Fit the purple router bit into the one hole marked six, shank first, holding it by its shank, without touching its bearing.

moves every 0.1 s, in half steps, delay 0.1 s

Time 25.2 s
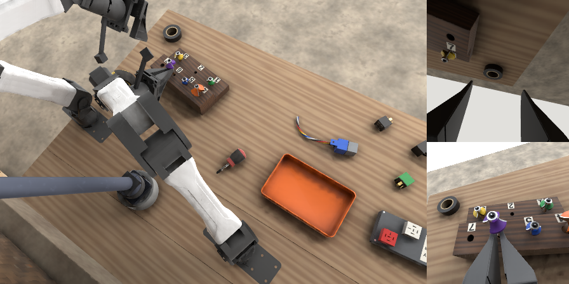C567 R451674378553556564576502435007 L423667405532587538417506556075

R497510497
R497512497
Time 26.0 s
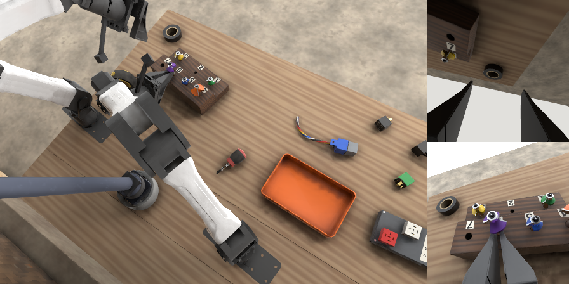C567 R451678378553554565575504435007 L423667405532587538417506556075

hold
R501502496490500506509
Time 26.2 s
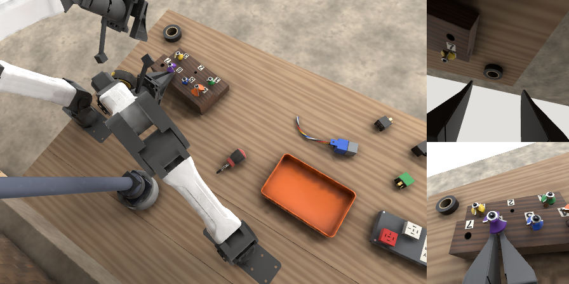C567 R451677378553554565576504435007 L423667405532587538417506556075

R500494500485500513500
R498486500479500520500
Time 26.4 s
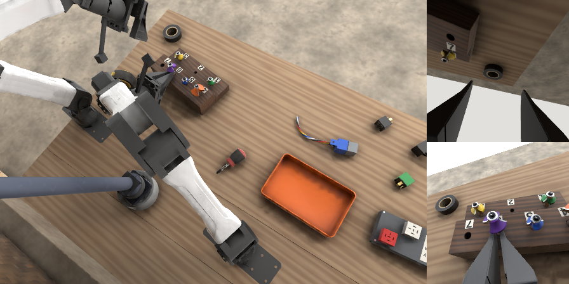C567 R451678378553556564575504434007 L423667405532587538417506556075

R496478501480500522509
R493482496486500517500
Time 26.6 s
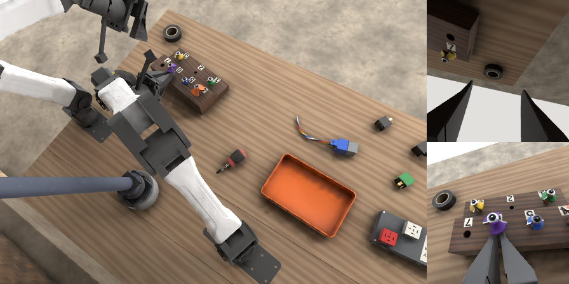C567 R451678378550563559575503434007 L423667405532587538417506556075

R488492491494498509500
R492500492
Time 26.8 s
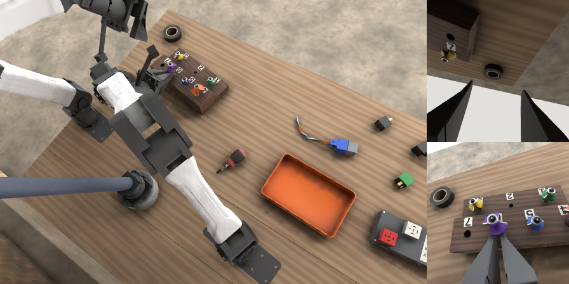C567 R451678378547568557575503434007 L423667405532587538417506556075

R491506494500500502500
R491510494498498501500
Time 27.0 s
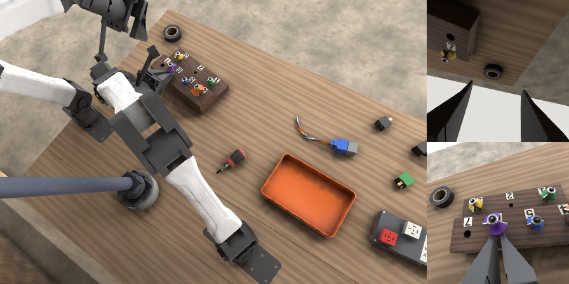C567 R451678378547568557575504434007 L423667405532587538417506556075

R493516494
R499520496496498499500
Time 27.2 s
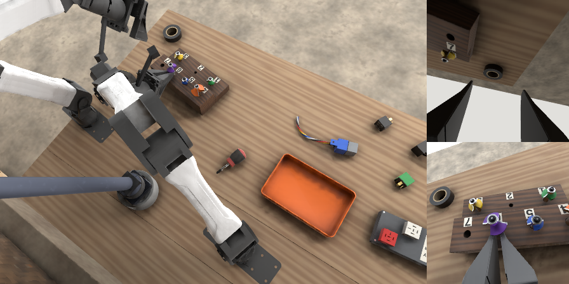C567 R451678378547568557575504434007 L423667405532587538417506556075

R502518499
R502514499
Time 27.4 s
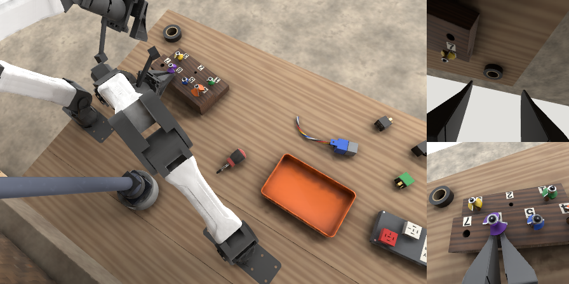C567 R451679378547568557575504434007 L423667405532587538417506556075

R500512498496500499500
hold
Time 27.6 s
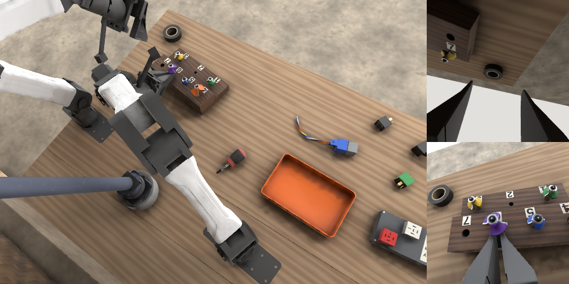C567 R451679378547568557575503434007 L423667405532587538417506556075

hold
R498498500499500498510
R495488503503498497506
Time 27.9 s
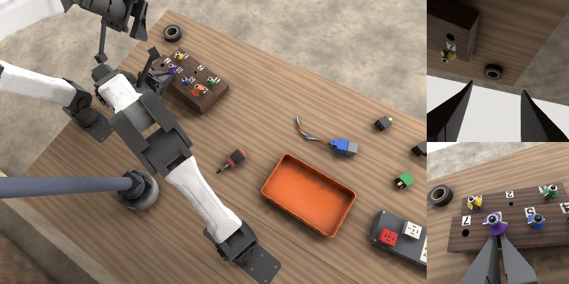C567 R451679378547568557575503434007 L423667405532587538417506556075

R499488504
R499490504
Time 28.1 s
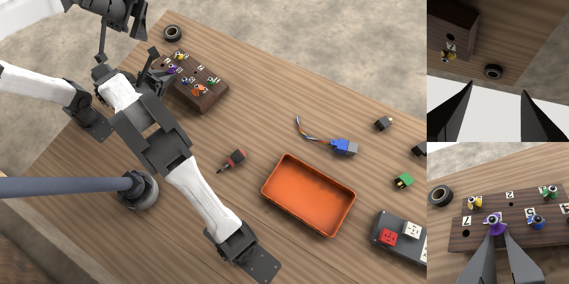C567 R451679378547568557575503434015 L423667405532587538417506556075

R494486501502500500500
R490482498503500505500
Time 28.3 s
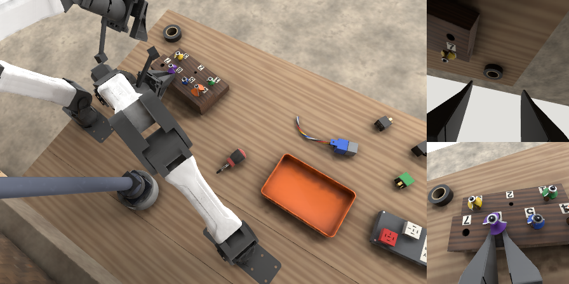C567 R451679378547568557575503434014 L423667405532587538417506556075

R483476492
R480470487503500505500
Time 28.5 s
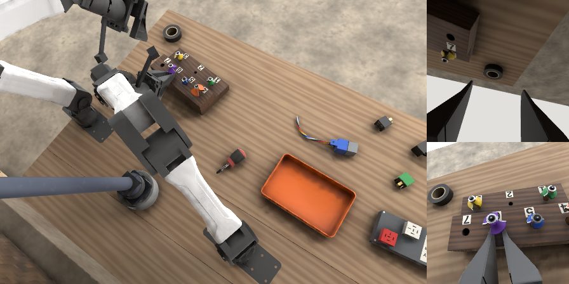C567 R450679378547568556575503434013 L423667405532587538417506556075

R476458480
R475446476506500501531
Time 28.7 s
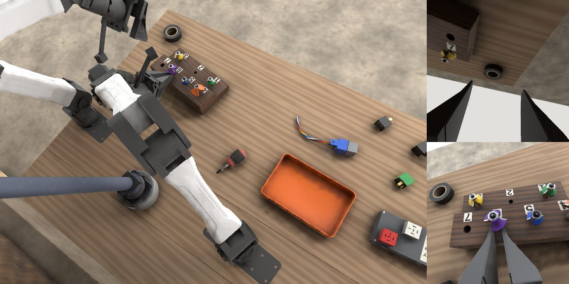C567 R449678376546569556575503434013 L423667405532587538417506556075

R472432471
R471424466506500499540
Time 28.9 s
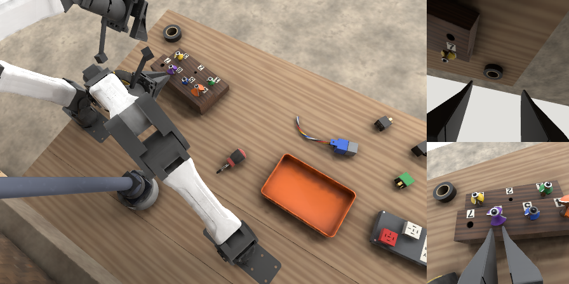C567 R447674374546569557575504434025 L423667405532587538417506556075

R473428465504502499531
R477438468
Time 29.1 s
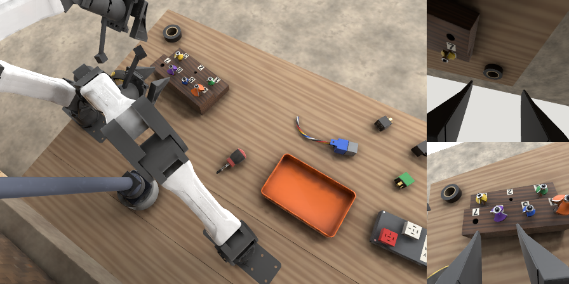C567 R444669372546568558576505435065 L423667405532587538417506556075

R485456478
hold
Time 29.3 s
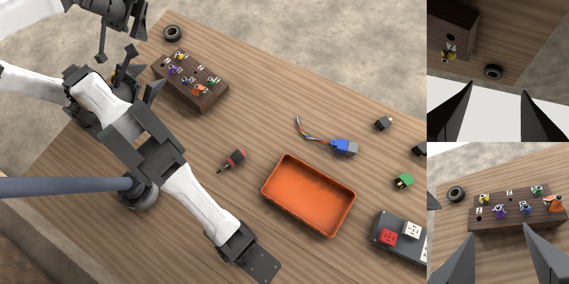C567 R442664369546567558575505434075 L423667405532587538417506556075

hold
hold
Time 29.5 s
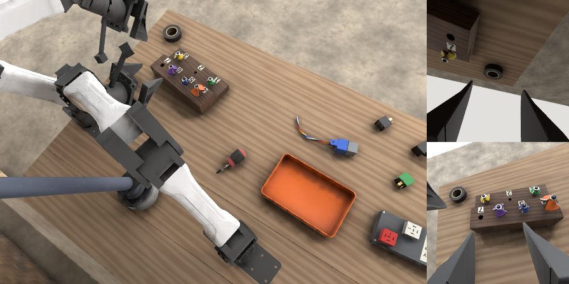C567 R441661368547567558575505434075 L423667405532587538417506556075

hold
hold
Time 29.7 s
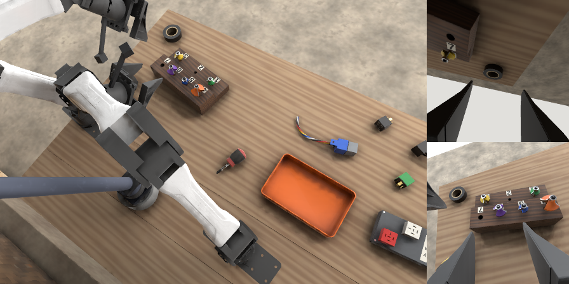C567 R441661368547567558575505434075 L423667405532587538417506556075

hold
hold
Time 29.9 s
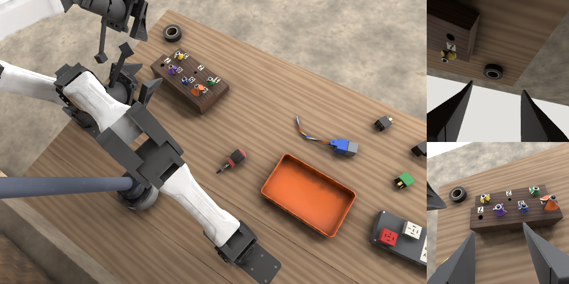C567 R441661368547567558575505434075 L423667405532587538417506556075

hold
hold
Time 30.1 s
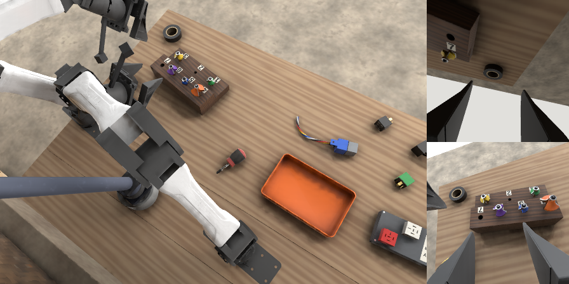C567 R441661368547567558575505434075 L423667405532587538417506556075

hold
